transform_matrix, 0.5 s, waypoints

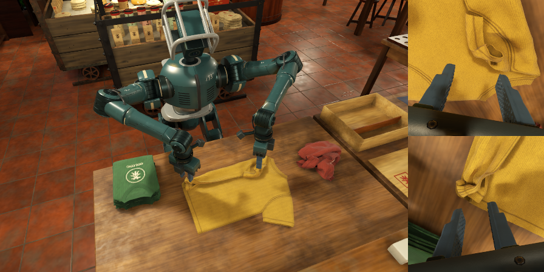R 481 -159 890, -8 4 -100, 77 63 -4, 30. L 514 145 903, 8 3 -100, -77 64 -4, 52. Base. Camera 1102 -277 1691, -70 22 -68, 32 95 -2
right matrix: -0.628 0.775 -0.076 0.481 0.775 0.631 0.037 -0.159 0.077 -0.036 -0.996 0.890; gripper: 0.030
left matrix: -0.634 -0.769 0.081 0.514 -0.770 0.638 0.031 0.145 -0.076 -0.043 -0.996 0.903; gripper: 0.052
base: 0.000 0.000 0.000

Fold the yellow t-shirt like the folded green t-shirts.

right matrix: -0.298 0.954 -0.034 0.471 0.954 0.299 0.021 -0.161 0.030 -0.026 -0.999 0.885; gripper: 0.026
left matrix: -0.311 -0.950 0.039 0.494 -0.950 0.312 0.023 0.147 -0.034 -0.030 -0.999 0.892; gripper: 0.058
